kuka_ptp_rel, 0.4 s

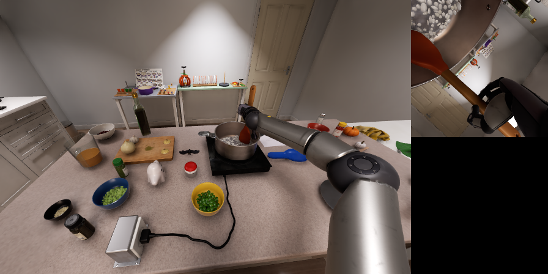R joints 122 39 50 71 -148 -31 8, 746 -293 1180, 67 -72 -18, 73 68 -1, 7, tips 14 25 90, 15 52 91, 5 38 53, -8 37 47. Torso joints 776. Base. Head -6 35. Camera 139 -11 1465, 81 -8 -58, -10 -99 0

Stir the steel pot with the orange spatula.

PTP_REL {A1 -3.97, A2 -8.80, A3 -0.62, A4 -11.85, A5 6.16, A6 2.86, A7 -2.37}
GRIP(0.0)
